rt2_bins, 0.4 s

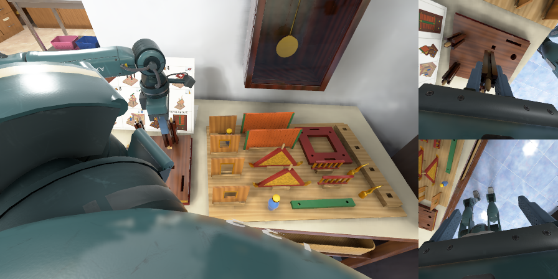R 382 -166 455, 0 0 -100, 0 -100 0, 110. L 258 459 217, 1 0 -100, -57 -82 -1, 24. Base. Head 49 49. Camera 81 59 631, 44 50 -75, 75 -66 0

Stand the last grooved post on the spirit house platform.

0 128 128 128 128 128 128 0 118 117 83 129 129 111 255 128 128 128 128 128
